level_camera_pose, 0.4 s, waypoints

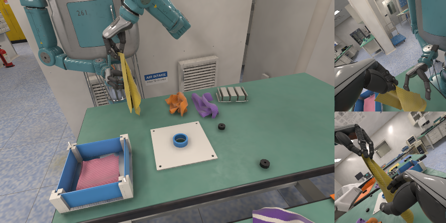R -194 341 738, 96 17 -24, -24 0 -97, 40, tips 15 19 124, 21 75 125, 4 75 125. L -199 211 691, -5 98 17, 96 0 28, 0, tips 12 -42 124, 25 -45 124, 2 -49 126. Base. Camera 503, -5 57 82, 100 8 0
R451585435596517476476500403040t500500500i500500500m500500500 L450553423495598517596500528000t500500500i500500500m500500500 B500500500

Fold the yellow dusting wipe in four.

R451585434596517476476500403029t500506500i500494500m500493500 Lt505481492i495509496m502508496 B500501500
